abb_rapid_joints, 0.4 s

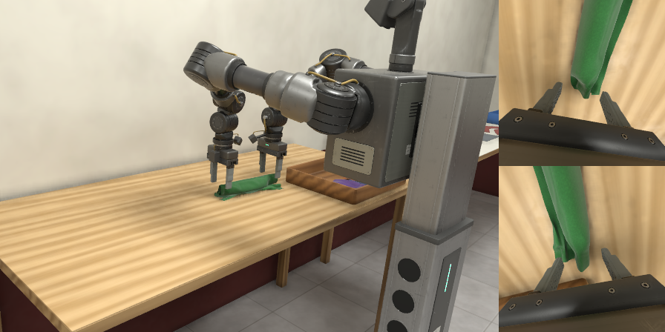R joints 102 2 -124 86 -58 14 -95, 544 -63 850, 0 0 -100, 100 -2 0, 71. L joints 103 16 -125 93 -58 11 74, 550 169 851, 0 0 -100, -100 3 0, 71. Torso joints 702. Base. Camera -567 1134 1346, 69 -67 -28, -68 -73 7
T_ROB_R: MoveAbsJ [101.7,2.3,-123.7,85.7,-57.5,14.2,-94.6], vmax, fine, tool0;
T_ROB_R: g_MoveTo 71.1;
T_ROB_L: MoveAbsJ [102.6,16.4,-125.2,92.6,-58.0,10.9,73.9], vmax, fine, tool0;
T_ROB_L: g_MoveTo 71.2;
Set_torso [701.8];
Set_base [0.0,0.0,0.0];

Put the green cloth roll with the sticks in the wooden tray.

T_ROB_R: MoveAbsJ [101.5,2.1,-123.8,85.2,-57.5,14.6,-94.9], vmax, fine, tool0;
T_ROB_R: g_MoveTo 68.0;
T_ROB_L: MoveAbsJ [102.4,16.4,-125.2,92.3,-57.9,11.1,73.6], vmax, fine, tool0;
T_ROB_L: g_MoveTo 68.2;
